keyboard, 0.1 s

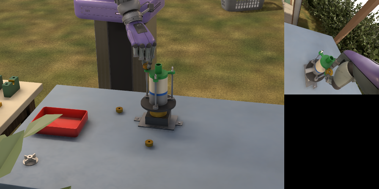R 4 559 1261, -1 100 0, 48 0 -88, 2, tips 17 31 122, 15 64 122, 7 33 70, -8 29 64, -17 31 57. Base. Camera 1561, -1 47 88, 100 2 0

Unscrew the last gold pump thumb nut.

> e7 x1 thumb 0 -6 2 index -1 6 1
